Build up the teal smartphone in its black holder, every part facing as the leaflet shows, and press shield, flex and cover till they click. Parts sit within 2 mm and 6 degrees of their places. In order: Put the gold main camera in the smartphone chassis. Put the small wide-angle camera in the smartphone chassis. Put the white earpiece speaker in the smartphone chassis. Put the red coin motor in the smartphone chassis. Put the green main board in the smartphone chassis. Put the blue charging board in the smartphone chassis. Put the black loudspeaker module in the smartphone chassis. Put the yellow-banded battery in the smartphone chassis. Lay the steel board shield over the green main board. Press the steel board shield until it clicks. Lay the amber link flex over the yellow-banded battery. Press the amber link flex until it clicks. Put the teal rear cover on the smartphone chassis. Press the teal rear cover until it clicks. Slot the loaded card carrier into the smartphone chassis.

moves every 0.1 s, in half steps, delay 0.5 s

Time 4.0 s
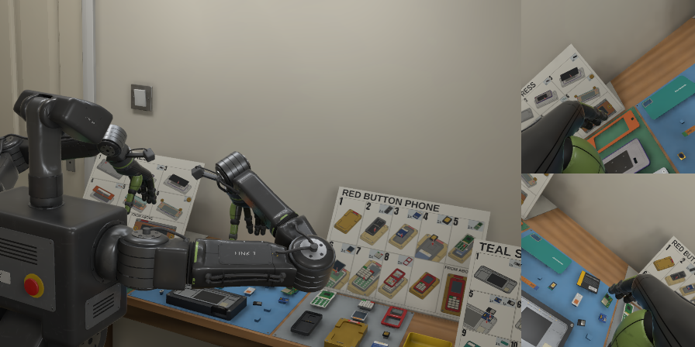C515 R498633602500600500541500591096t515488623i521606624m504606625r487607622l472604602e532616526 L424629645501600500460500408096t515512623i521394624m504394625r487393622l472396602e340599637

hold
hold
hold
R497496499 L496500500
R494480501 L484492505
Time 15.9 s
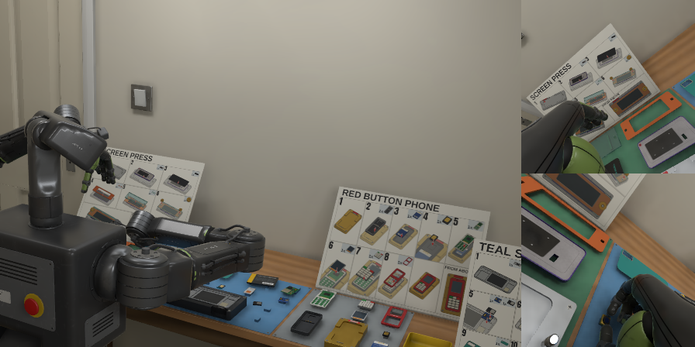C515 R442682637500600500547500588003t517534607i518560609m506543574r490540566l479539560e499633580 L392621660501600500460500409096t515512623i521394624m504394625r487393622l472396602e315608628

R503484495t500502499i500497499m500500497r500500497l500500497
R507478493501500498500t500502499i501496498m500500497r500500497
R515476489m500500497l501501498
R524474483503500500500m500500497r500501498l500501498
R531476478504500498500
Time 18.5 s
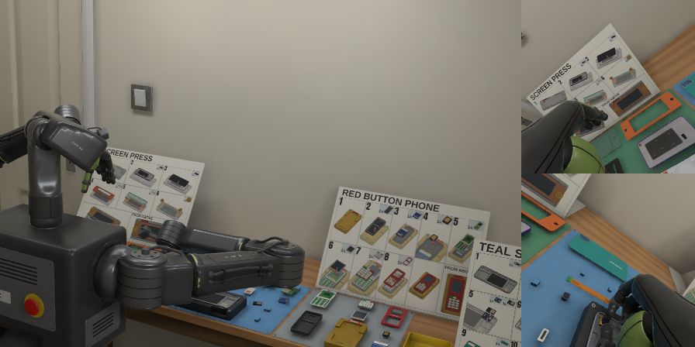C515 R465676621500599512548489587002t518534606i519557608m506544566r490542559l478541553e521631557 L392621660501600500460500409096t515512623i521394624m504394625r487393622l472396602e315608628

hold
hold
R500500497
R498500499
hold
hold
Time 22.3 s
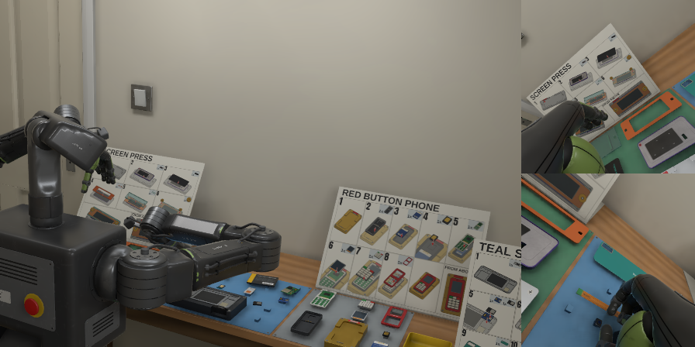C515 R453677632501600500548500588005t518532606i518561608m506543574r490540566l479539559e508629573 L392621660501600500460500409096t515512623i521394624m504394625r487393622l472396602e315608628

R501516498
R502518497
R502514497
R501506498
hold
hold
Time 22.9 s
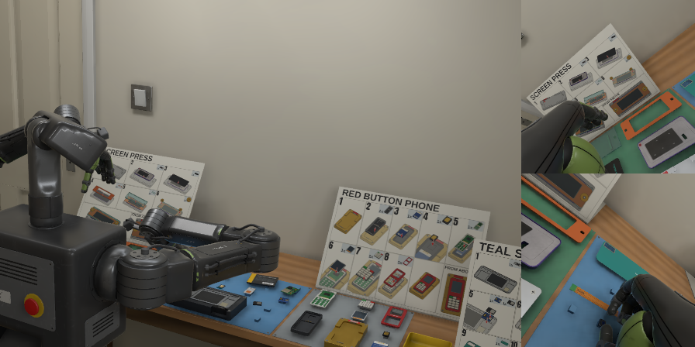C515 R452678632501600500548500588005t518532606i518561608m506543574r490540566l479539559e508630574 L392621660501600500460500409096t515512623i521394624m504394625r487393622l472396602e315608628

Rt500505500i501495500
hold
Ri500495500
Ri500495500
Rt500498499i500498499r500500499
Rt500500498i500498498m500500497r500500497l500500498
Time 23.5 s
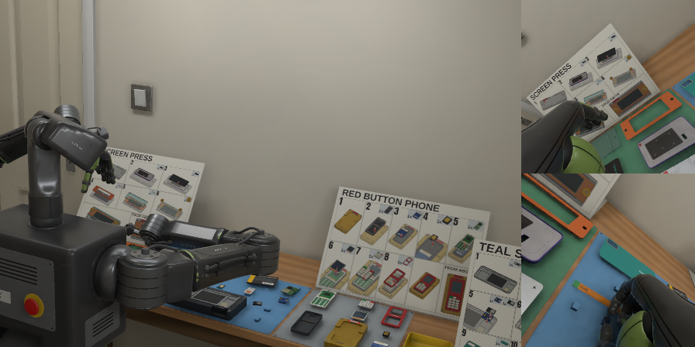C515 R452682632501600500548500588005t518532606i518561608m506543574r490540566l479539559e508632574 L392621660501600500460500409096t515512623i521394624m504394625r487393622l472396602e315608628

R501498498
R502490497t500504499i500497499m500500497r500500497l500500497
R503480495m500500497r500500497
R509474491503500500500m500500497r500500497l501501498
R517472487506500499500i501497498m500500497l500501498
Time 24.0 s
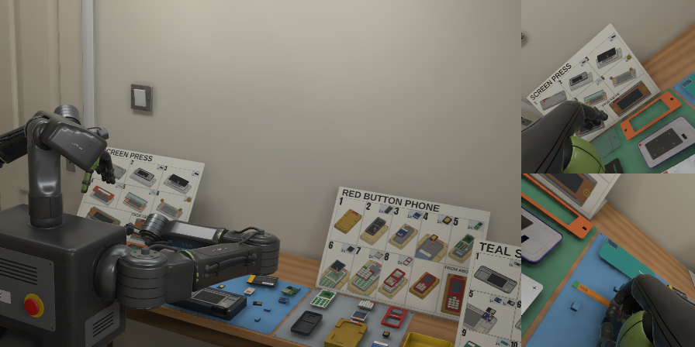C515 R452682632501600500548500588000t518535607i518556608m506543574r490540566l479539559e508632574 L392621660501600500460500409096t515512623i521394624m504394625r487393622l472396602e315608628

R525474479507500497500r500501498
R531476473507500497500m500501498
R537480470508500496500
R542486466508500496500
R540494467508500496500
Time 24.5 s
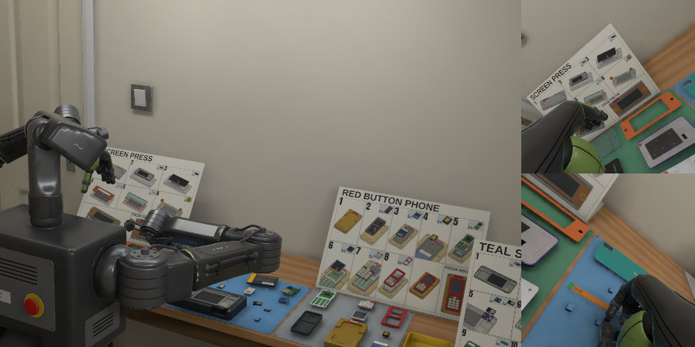C515 R454678631501600501548498588000t517535606i518556608m507543569r490540561l479540555e509630573 L392621660501600500460500409096t515512623i521394624m504394625r487393622l472396602e315608628

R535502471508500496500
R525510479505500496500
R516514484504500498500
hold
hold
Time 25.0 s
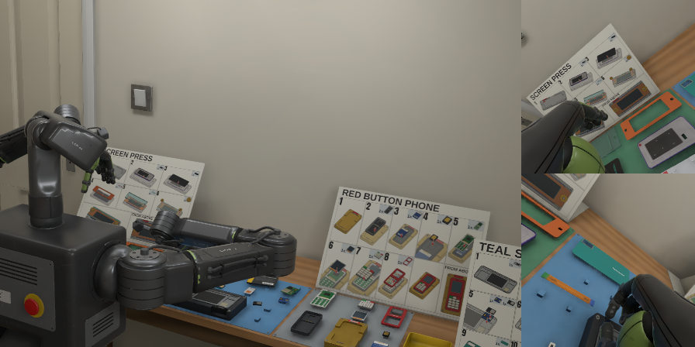C515 R463673624504600509548490587000t517535606i519556608m507544566r490541560l478540554e517627564 L392621660501600500460500409096t515512623i521394624m504394625r487393622l472396602e315608628

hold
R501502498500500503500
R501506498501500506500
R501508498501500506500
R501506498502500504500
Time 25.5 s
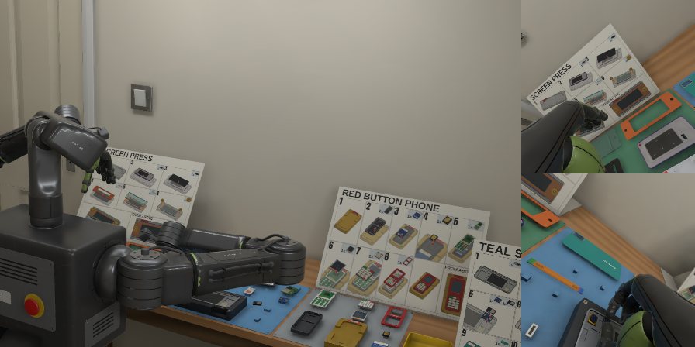C515 R468675620506599513547486587000t517535606i519556608m507544566r490541560l478540554e521629557 L392621660501600500460500409096t515512623i521394624m504394625r487393622l472396602e315608628

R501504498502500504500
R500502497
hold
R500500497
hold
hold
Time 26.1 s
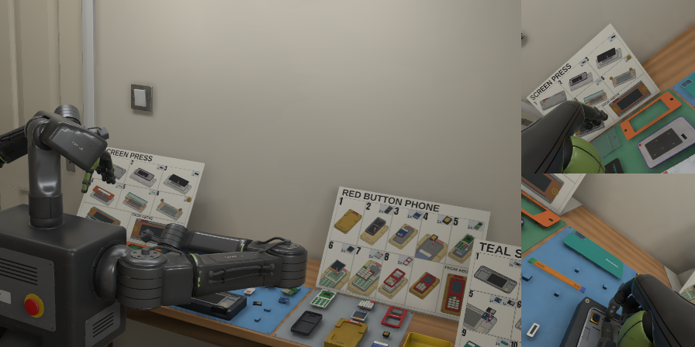C515 R468677620503599514548487587000t517535606i519556608m507544566r490541560l478540554e522630555 L392621660501600500460500409096t515512623i521394624m504394625r487393622l472396602e315608628

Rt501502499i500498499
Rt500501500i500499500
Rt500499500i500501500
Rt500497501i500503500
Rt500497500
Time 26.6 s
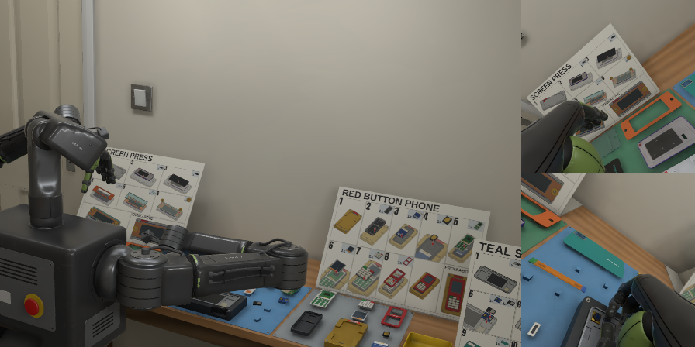C515 R468678620502599514548487587000t517535606i519556608m507544566r490541560l478540554e522631554 L392621660501600500460500409096t515512623i521394624m504394625r487393622l472396602e315608628

Rt500499500
hold
R501492498i500501500
R501484498
R500478500494502501500i500502500m500500503r500500502l500500502
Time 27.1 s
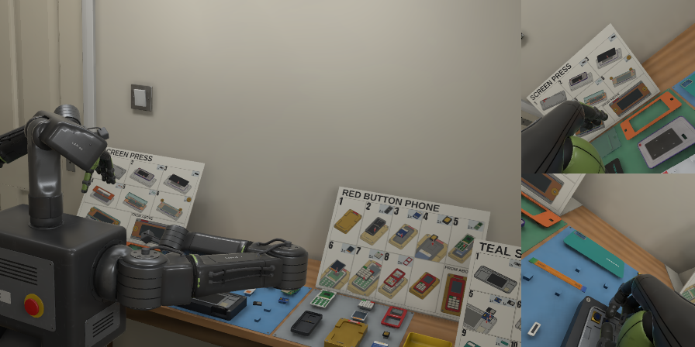C515 R468678620502599514548487587000t518535607i519556608m507544566r490541560l478540554e522631554 L392621660501600500460500409096t515512623i521394624m504394625r487393622l472396602e315608628

R499474502486500502500i499501500m500499505r500499504
R499470502482500502500i499501500m500500505r500499505l500500503
R502470501482500502500m500500504r500499503
R500480500r500500502l500500502
R498492499497500500500
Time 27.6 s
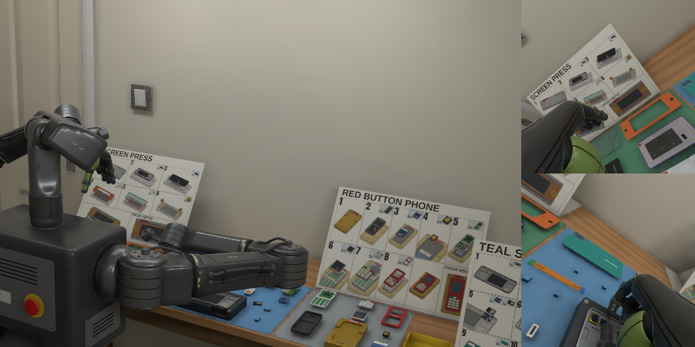C515 R468676620502599513548487587004t518533607i519560608m507544566r490541560l478540554e523630554 L392621660501600500460500409096t515512623i521394624m504394625r487393622l472396602e315608628

Rm500500501r500500501
R501498498l501499501
R500498497t500498500i500502500
R488498496
R472498497i500501500l500500501
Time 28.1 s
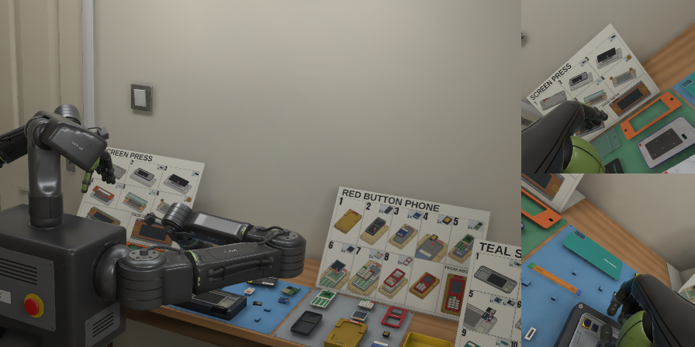C515 R468670620500600501548499587004t518533607i518561608m507544573r490540565l478540558e521625557 L392621660501600500460500409096t515512623i521394624m504394625r487393622l472396602e315608628

R459504495500498500500
R450512494
R447518494
R449518496500498500500
R456518496
R463518496
R473516496
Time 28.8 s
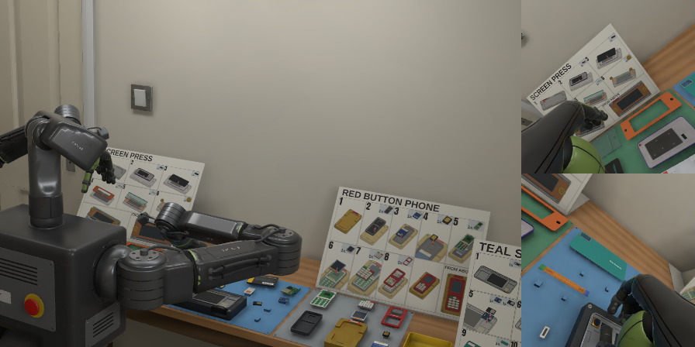C515 R462670620500600500548500588007t518532607i518563608m507544574r490540566l479539560e518625562 L392621660501600500460500409096t515512623i521394624m504394625r487393622l472396602e315608628

R481514496
R492508497
R500502497
hold
hold
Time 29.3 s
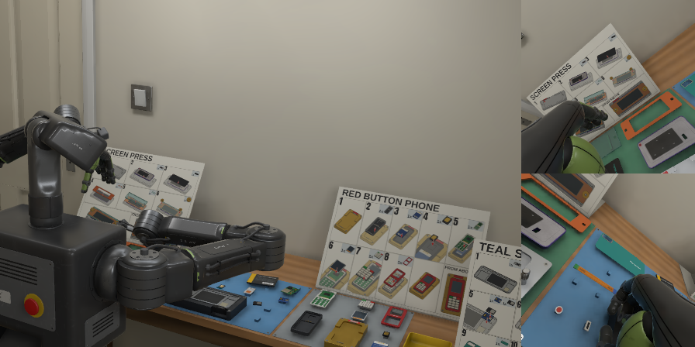C515 R450676619500600500547500588007t518531607i518563608m507544574r490540566l479539560e510628572 L392621660501600500460500409096t515512623i521394624m504394625r487393622l472396602e315608628

R501506498
R501516498
R501518498
R501514498
hold
hold
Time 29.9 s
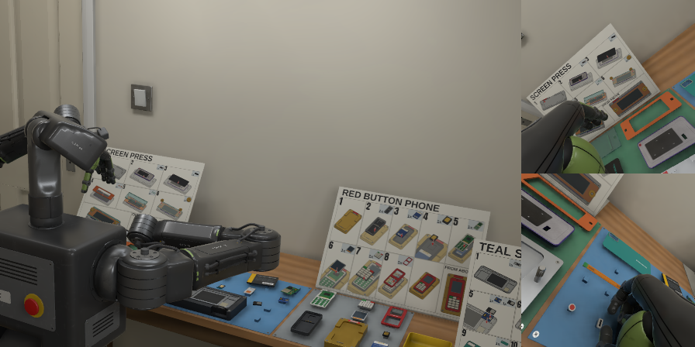C515 R447678619500600500547500588007t518531607i518563608m507544574r490540566l479539560e508629573 L392621660501600500460500409096t515512623i521394624m504394625r487393622l472396602e315608628

hold
Rt500505500i500495500
hold
Ri501495500
Ri501495500
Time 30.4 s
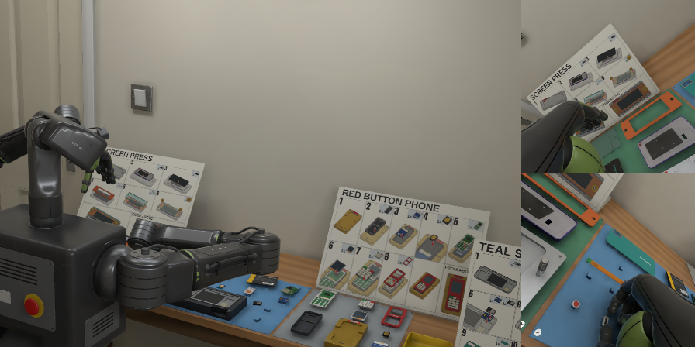C515 R447682619500600500547500588007t518531607i518563608m507544574r490540566l479539560e508631573 L392621660501600500460500409096t515512623i521394624m504394625r487393622l472396602e315608628

Rt500498499i500499499
Rt500500498i500497498m500500498r500501498l500500498
R502496497t500501498i500498498m500500497r500500497
R502486497t500503498i500497499m500500497r500500497l501500497
R508478496m500500497r500500497
R515474496504500498500m500500497r500500497l501500498
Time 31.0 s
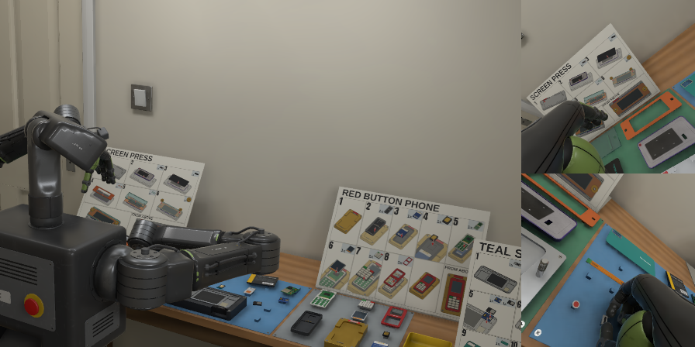C515 R447682619500600500547500588001t518535607i519558609m507544574r490540566l479539560e508631573 L392621660501600500460500409096t515512623i521394624m504394625r487393622l472396602e315608628

R525472493507500497500m500500497r500501498l500500498
R535474493507500497500t501503499m500500497r500501498
R540480492508500496500
R543486491508500496500r499501499l500501499
R537496492507500497500
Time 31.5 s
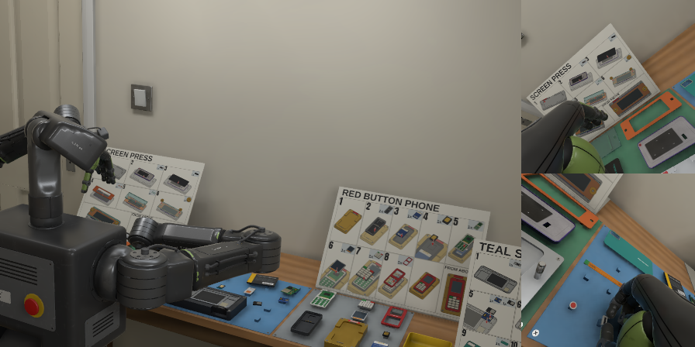C515 R448679619500600500547500588001t517534606i518557608m507544570r490540562l479539557e509630573 L392621660501600500460500409096t515512623i521394624m504394625r487393622l472396602e315608628

R529504494506500499500
R516508494
R505504496501500498500
R501500498
hold
